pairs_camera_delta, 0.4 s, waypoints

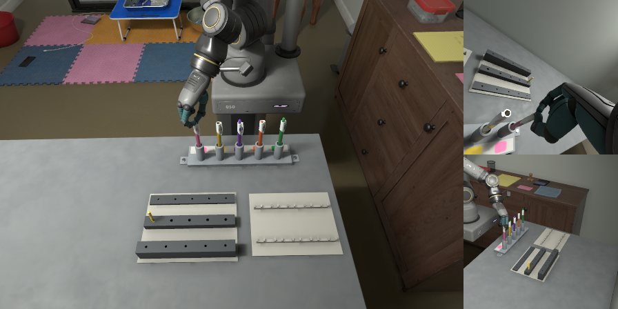R -85 -70 645, -5 68 73, -63 55 -55, 0, tips 14 31 90, 16 44 92, 5 38 52. Base. Camera 602, -2 -62 -79

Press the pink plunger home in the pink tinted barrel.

position x=+0 y=-2 z=-3 grip=+1 thumb thumb_x=+3 thumb_y=+16 thumb_z=-10 index index_x=+3 index_y=-15 index_z=-11 middle middle_x=+0 middle_y=+0 middle_z=+1 | base forward=+0 left=+0 turn_left=+0.0
